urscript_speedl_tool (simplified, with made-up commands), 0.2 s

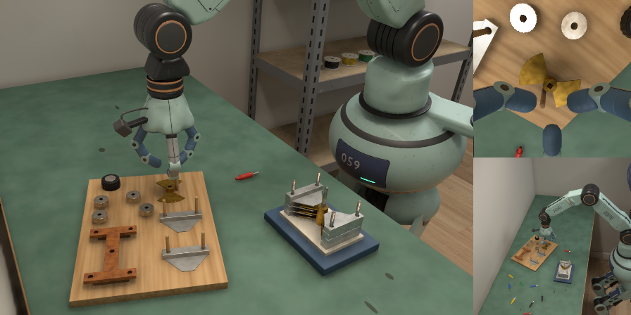R -108 435 677, 0 100 0, -30 0 96, 31, tips 0 -24 132, 20 12 133, -20 12 132. Base. Camera 497, 2 52 86, 100 -3 0

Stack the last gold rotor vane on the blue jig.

speedl(in_tool([-0.001, -0.001, 0.024, 0.00, 0.00, 0.00]), a=5)
rq_move(199)
set_thumb([0.000, 0.000, 0.000])
set_index([0.000, 0.000, 0.000])
set_middle([0.000, 0.000, 0.000])
set_base([0.000, 0.000, 0.00])
